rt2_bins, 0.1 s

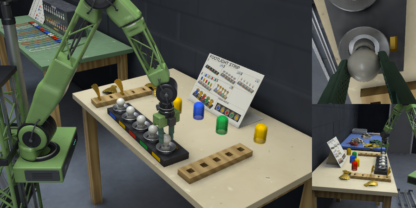R 628 -40 83, 0 0 -100, 79 61 0, 43. Base. Camera 580 -1455 959, 0 90 -44, 100 0 0

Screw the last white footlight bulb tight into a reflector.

0 128 128 128 128 128 98 153 128 128 128
